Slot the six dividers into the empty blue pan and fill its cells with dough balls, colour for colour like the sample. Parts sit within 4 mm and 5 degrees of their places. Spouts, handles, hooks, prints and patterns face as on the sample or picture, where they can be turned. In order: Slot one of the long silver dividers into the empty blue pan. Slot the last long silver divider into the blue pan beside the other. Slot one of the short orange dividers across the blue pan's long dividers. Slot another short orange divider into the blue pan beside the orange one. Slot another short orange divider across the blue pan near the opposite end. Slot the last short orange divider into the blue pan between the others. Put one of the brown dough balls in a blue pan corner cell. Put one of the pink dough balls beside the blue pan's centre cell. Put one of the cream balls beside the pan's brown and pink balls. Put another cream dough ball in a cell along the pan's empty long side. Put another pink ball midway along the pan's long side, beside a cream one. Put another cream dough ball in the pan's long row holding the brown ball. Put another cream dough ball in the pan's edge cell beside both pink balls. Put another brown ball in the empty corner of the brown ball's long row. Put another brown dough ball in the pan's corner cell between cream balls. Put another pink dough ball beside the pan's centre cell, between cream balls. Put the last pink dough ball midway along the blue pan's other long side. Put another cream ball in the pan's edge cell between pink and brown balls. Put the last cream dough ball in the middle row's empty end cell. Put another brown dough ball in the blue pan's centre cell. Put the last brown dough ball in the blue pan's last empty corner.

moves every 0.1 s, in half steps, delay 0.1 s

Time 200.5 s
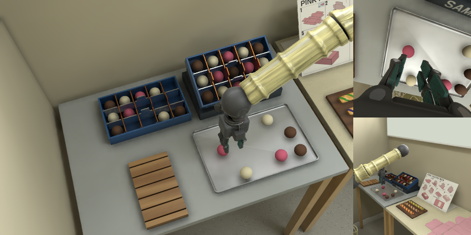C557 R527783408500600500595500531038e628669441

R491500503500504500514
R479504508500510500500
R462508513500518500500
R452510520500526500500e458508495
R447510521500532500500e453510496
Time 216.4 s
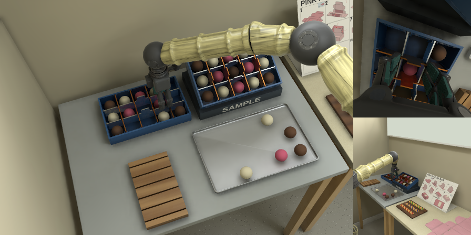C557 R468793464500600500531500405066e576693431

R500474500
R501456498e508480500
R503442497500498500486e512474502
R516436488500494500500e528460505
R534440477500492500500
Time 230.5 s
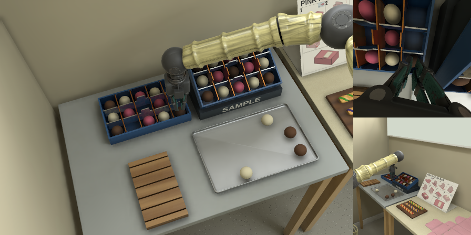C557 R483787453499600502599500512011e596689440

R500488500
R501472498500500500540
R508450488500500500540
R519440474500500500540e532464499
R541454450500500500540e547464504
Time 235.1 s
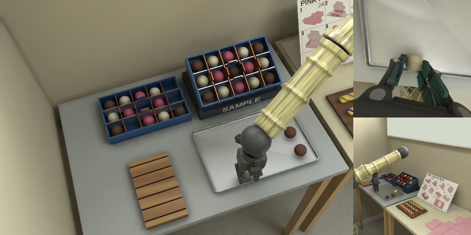C557 R539795386499600501599501514038e623672441

R474434511500500500509e515476492
R450444524e497482491
R426464536e471492491
R412484541e452504493
R407496544e441512494
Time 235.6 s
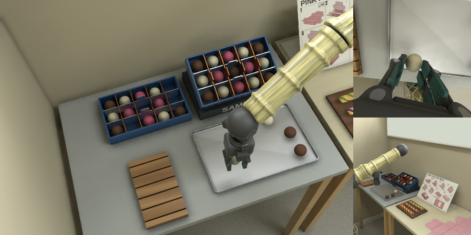C557 R526783392499600501599501514038e623668440

R406500546e439516494
R408500547e440518492
R405500548e440522492
R406500546e438524489
R406500546e437524487
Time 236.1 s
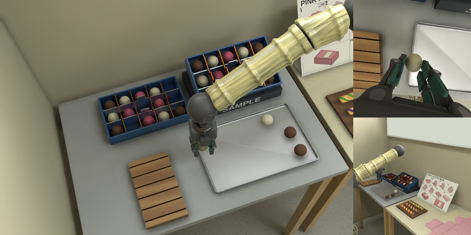C557 R500783406500600501599500514038e606673438

R406500546e435528486
R406500546e434528483
R406502546e433528479
R406502546e432532477
R406500546e429534473
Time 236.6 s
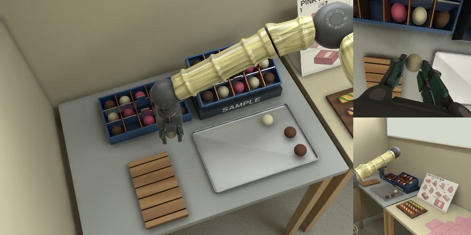C557 R474783418500600500599500514038e588681433

R406500546e427540471
R405502548e425544466
R408504547e425544460
R416508541e427548458
R432516531e439548462
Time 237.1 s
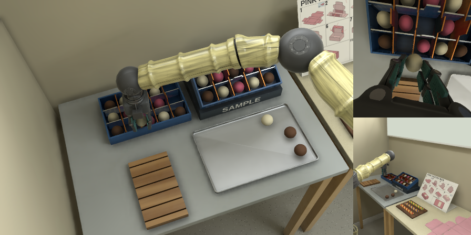C557 R448783431500600500599500514038e567692424

R460522521
R482522511
R494512505
hold
hold
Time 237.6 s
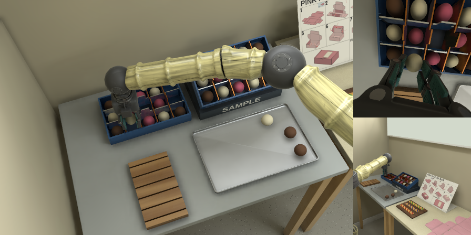C557 R440787435499600501599501514038e557701418

hold
R502512501
R501522503
R499526502498500499500
R500520500
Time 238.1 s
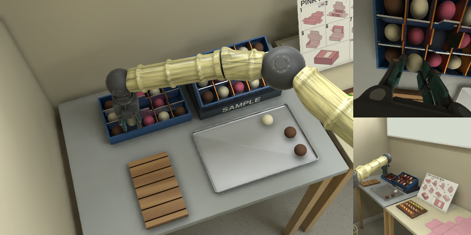C557 R441791436499600501599501514038e556702418

R500512500
R500504500500500500528
hold
hold
hold
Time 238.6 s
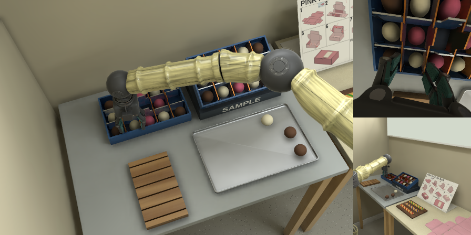C557 R440793436500600500599500514066e556704418

R501498498
R501488498
R500474500
R500454500500502500500e510482503
R504440499500508500486
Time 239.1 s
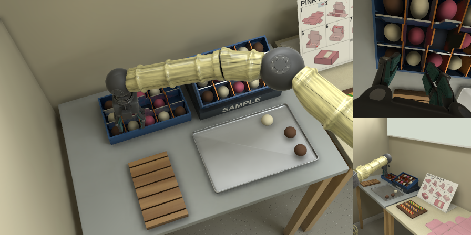C557 R440789436500600500599500514066e556703418

R521436500500512500500
R540438500500516500500
R568458503500522500500e567448540
R593478504500528500500e589450551
R605492506498530499500e596452549
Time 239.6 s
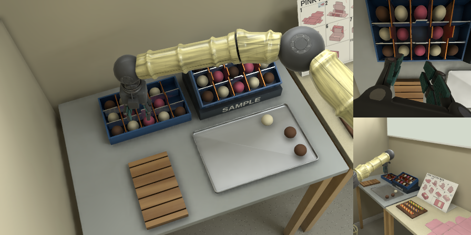C557 R455775436499600501600501495052e572687426

R608498504498530499500e595458544
R606500502498532499500e593462538
R608502504498534499500e592464533
R608500504499534497500e592468529
R606500504499534497500e591468522
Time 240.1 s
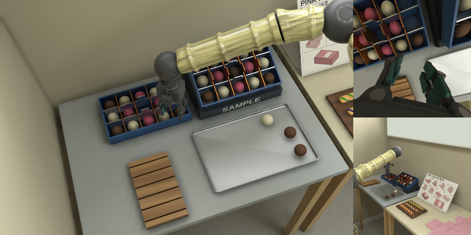C557 R484774437499600501594502465052e598676436

R606502504498534499500e593472519
R608500502498534499500e595476517
R610500503499534497500e596476513
R606500504499534497500e593480510
R606502504499534497500e596484507
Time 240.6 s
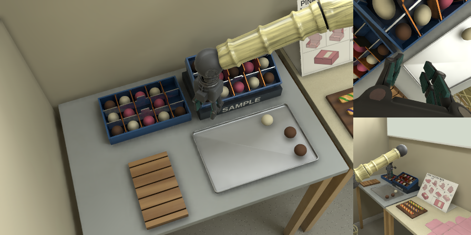C557 R511774438499600501579501439052e620670440

R606500504498532499500e599488504
R606500504498530499500e600494502
R608500504499530497500e602498501
R608504504501528498500e604504497
R604508503501524498500e600510494
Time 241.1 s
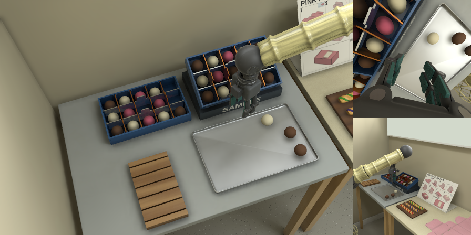C557 R544775439498600501556501417052e654667440

R587524502499518497500e580520498
R568544503499512497500e556526503
R539564502e520526508
R515570500e492524512
R502554501
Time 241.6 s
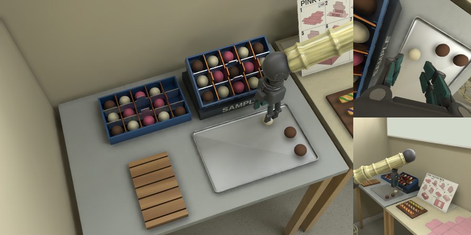C557 R559788440499600500548500412052e666674442

R500534500
R501514498
hold
hold
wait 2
R500514500
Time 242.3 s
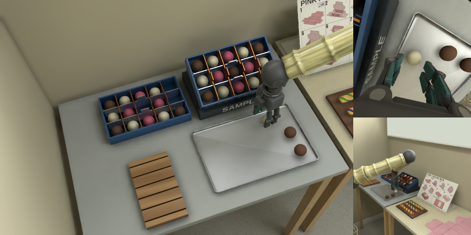C557 R559792440500600500548500412052e664675442

R502528501
R502534501e491516508
R500532500e491516508
R501524498e494510505
R499512497
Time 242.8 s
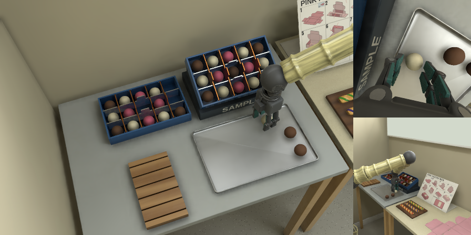C557 R559800440500600500548500412052e661678444

hold
R501500498
R501500498500500500486
hold
R500498500
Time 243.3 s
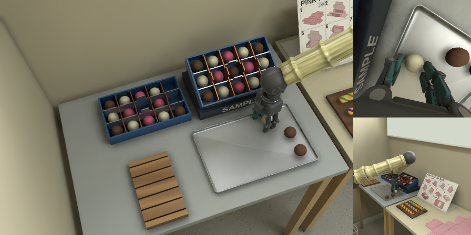C557 R559801440500600500548500412048e661679444

hold
R500496500
R499486497
R499472497
R500446500500502500500e522484490
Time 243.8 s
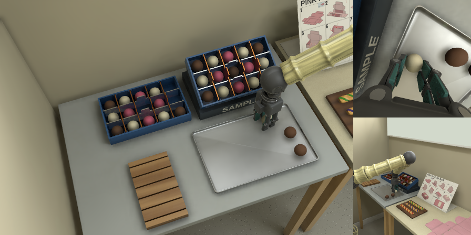C557 R559799440500600500548500412038e662677443

R500424500e531478487
R498404499500504500500e533470483
R492394500e527464479
R480392504500504500500e510460480
R463400510501506498500e486458483
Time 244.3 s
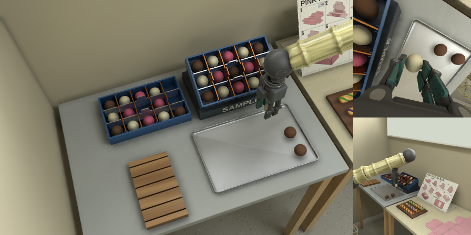C557 R559775440499600500545500411038e670669439

R438424516501506498500e452460491
R415454524500504500500e423470499
R401478530500504500500e401480502
R396494532500506500500e394490504
R394500532500506500500e392498504
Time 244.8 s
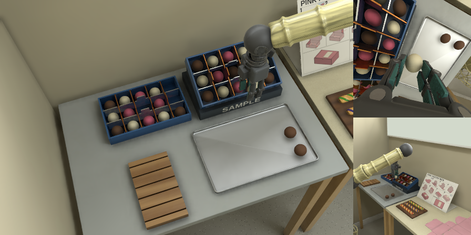C557 R541760445499600500541500409038e654662438

R394500532502506501500e393504500
R392502531502506501500e394512498
R392502531e397514495
R393500534501504503500e398518491
R393500534501506503500e399524489
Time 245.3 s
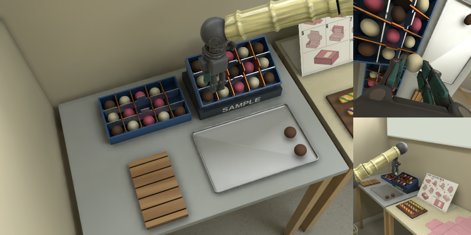C557 R511760454500600499537499407038e624664438

R394500532501506503500e400528485
R396504532e399532481
R408514528502504501500e407538481
R426526523e421542486
R448558517e442548492
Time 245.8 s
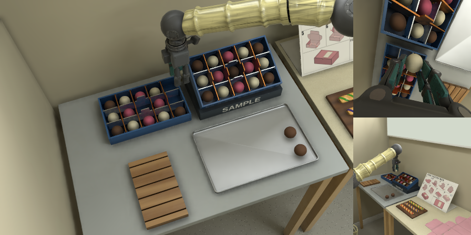C557 R483761463500600499532499405038e595672433

R469588511e460554500
R486598506e475554507
R497590503e487542507
R502566501e494530506
R503538499e499518504
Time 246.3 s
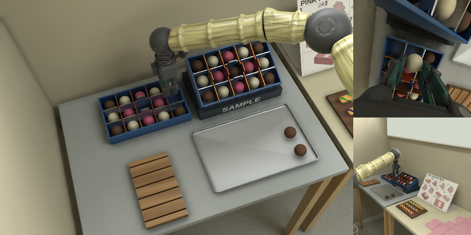C557 R474784466500600499532499405038e584688434

R500514500
hold
R500500500
hold
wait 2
R503508499500502500500
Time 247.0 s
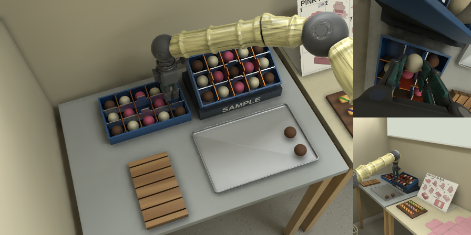C557 R474788466499600500532500405038e583689434

R504518499
R504522499
R501520498
R501512498
R500504500503500499528
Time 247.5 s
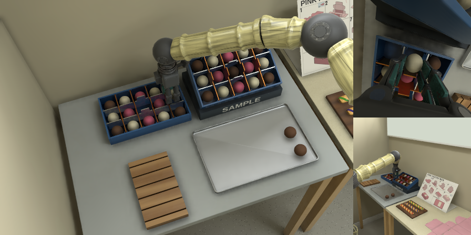C557 R475792466499600500531500405038e583690434

R500500500
R501500498500500500500
hold
R500496500
R498486499
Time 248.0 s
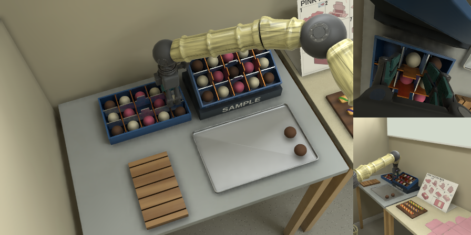C557 R475793466500600500531500405067e583690434

R498472499e504492501
R501450498e510480501
R503432499500498500500e513468498
R503412497500496500500e516456495
R508398496500496500486e523448493
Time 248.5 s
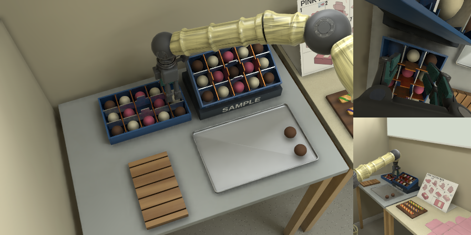C557 R475783466500600500531500405067e585686434

R528402492500496500500e540442498
R552420483498494499500e561444506
R577450476498494499500e582450513
R596478469500494500500e597458518
R603496465501494498500e603466518
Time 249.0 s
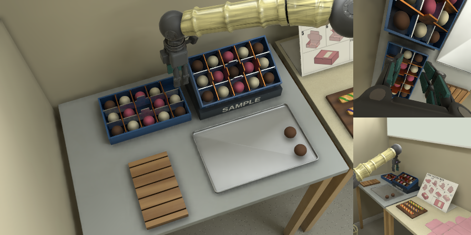C557 R489760462499600501537501407053e605668435

R606500464499494497500e602472515
R606502464498492499500e603478513
R606502464498492499500e604484509
R608500465499494497500e603488507
R606502464499494497500e601494504
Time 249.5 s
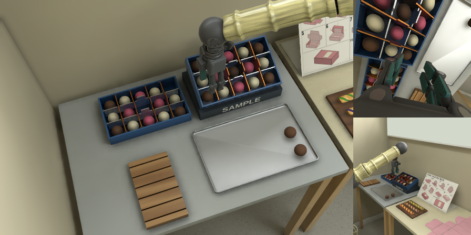C557 R518759452499600501543502410053e635662438

R604502463498492499500e602498501
R608502465499492497500e606504497
R608500465499494497500e606510496
R606500464497494497500e609516494
R606500464499494497500e610522490
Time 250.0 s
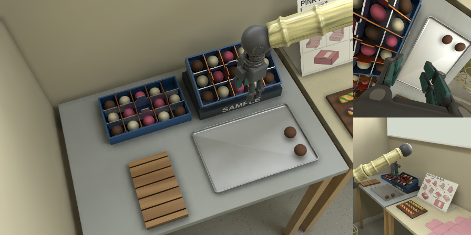C557 R544759443499600501548502412053e659662437

R606502464499494497500e611530487
R604504463498494499500e612540485
R601510465499494497500e612548483
R589532469499496497500e592560487
R572558477499498497500e569564492
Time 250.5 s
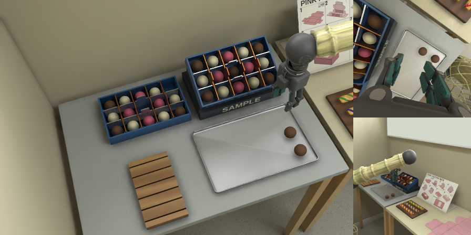C557 R573760434499600501553501415053e690672433

R545584485e532550504
R521600492e500534513
R508602496e482524517
R501586498e476516518
R501560498e479510512
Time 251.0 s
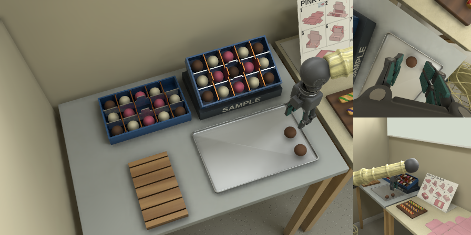C557 R584785430500600500554500416053e696686436

R501536498
R499516497
hold
hold
hold
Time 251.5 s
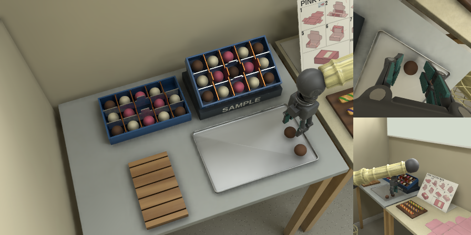C557 R584792430500600500554500416053e695686437

R501512498
R501528498
R499534497
R499532497
R500520500
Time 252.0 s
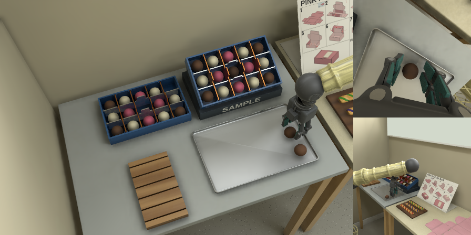C557 R584799430500600500554500416053e691687438

R500512500
hold
hold
R499498497500500500485
R501498498e506506500
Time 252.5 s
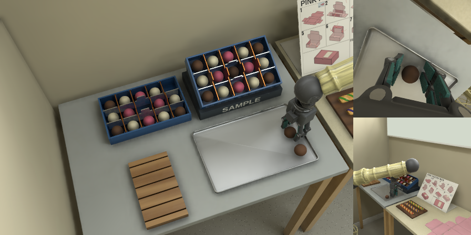C557 R584801430500600500554500416050e691687439

R500498500e506506500
hold
R498498499
R498488499
R501472498
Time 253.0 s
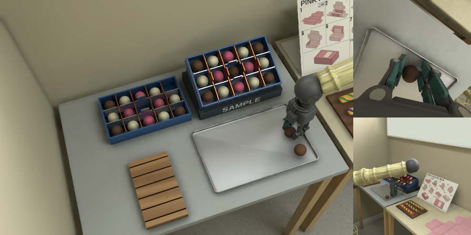C557 R584800430500600500554500416038e691688439

R501448498
R499428497500502500500e526490485
R492410500e524484484
R485402502500504500500e511472485
R465408506500506500500e477456493
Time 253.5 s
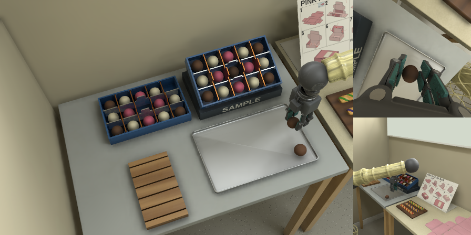C557 R584782430499600500553501415038e697685435

R442426511e442444503
R415454517501504498500e410434512
R399480521500506500500e388440515
R394494523500506500500e379456517
R394498523500506500500e384468514
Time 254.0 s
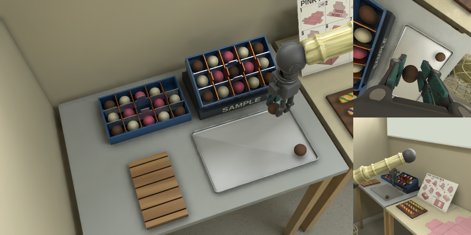C557 R560768435501600500548500412038e673668437

R394500523499506502500e388476511
R394500523501506503500e391484508
R392500523501506503500e393492506
R392502523502506501500e394498503
R394500523502506501500e396502499
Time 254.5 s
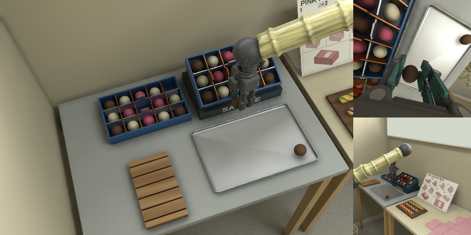C557 R534768441501600500543500410038e648664439

R394500523501506503500e401506496
R394500523501506503500e401510494
R394500523501506503500e402514490
R394502523501506503500e403520488
R394502523501506503500e402526486
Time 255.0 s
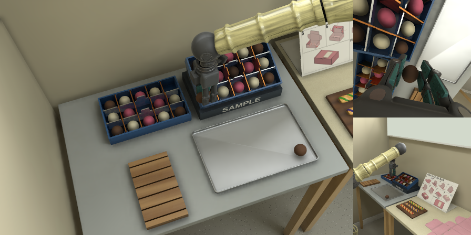C557 R501768448500600500538500407038e613667437

R395500526502506501500e403528482
R395500526502506501500e402532478
R394500523e401536473
R394502523501504503500e401540469
R396502524501506503500e400546465
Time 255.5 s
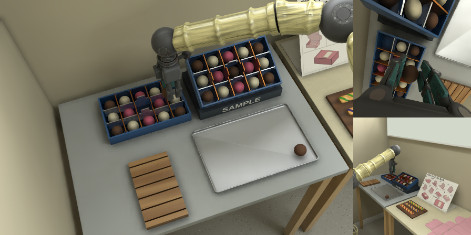C557 R472768454500600499533499406038e585677430

R405508523e404554464
R423530520504502501500e420558469
R445554514504502501500e440558477
R472572510e463554491
R491576508e483546501
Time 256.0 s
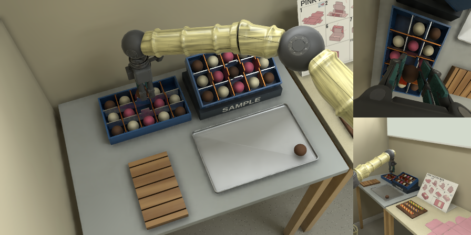C557 R454776458500600500531499405038e567690423

R501562504
R502538501
R500514500
hold
hold
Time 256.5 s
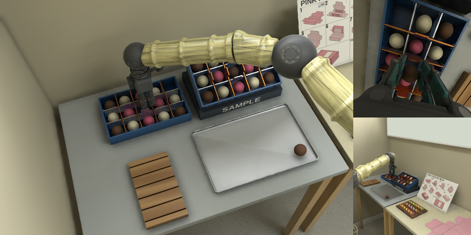C557 R453788459500600500531500405038e564698423

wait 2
R501500498
R501502498498500499500
hold
R500502500500500500528
R500500500
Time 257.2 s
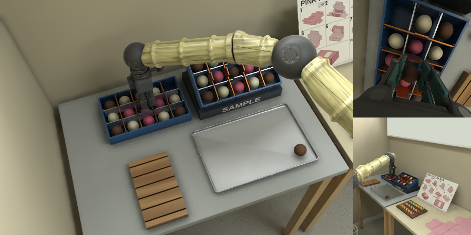C557 R453788459500600500531500405038e564698423

hold
hold
R500498500
R500488500
R503472499
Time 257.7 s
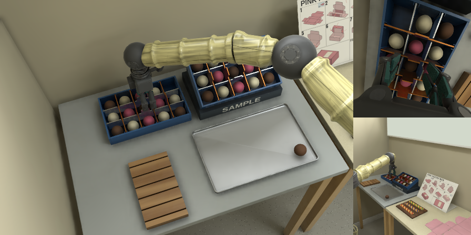C557 R453788459500600500531500405066e564697423

R510454495500498500500
R522442490500494500486
R550450480500494500500e561444527
R579466470498494499500e584442539
R592484466498492499500e596442536
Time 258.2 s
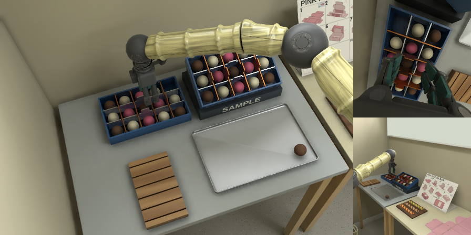C557 R459777456500600500534500406051e572687426

R600494462498490499500e596448534
R601500458498490499500e595454530
R601500458498492499500e593460525
R600500460499492497500e590468522
R600500462499490497500e588472519
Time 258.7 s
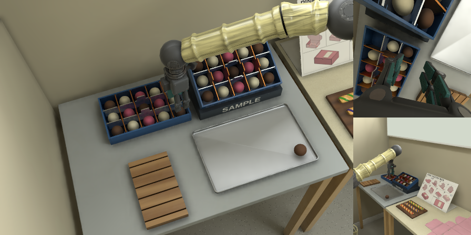C557 R489774445499600500542501409052e603671436

R600500460498490499500e589474515
R601500458498490499500e588478513
R603500459499488497500e589484511
R600500460499488497500e587486509
R600502462499490497500e588490507
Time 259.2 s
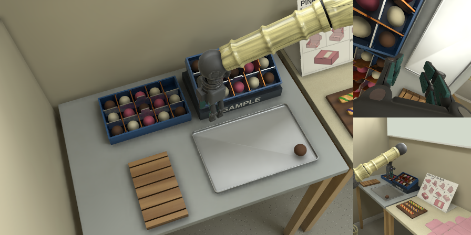C557 R514774435499600500551501414052e623666439

R600500460499490497500e589496505
R600500460499490497500e590498501
R600500460499490497500e592500500
R600500460499490497500e595504498
R600502460499492497500e596508494
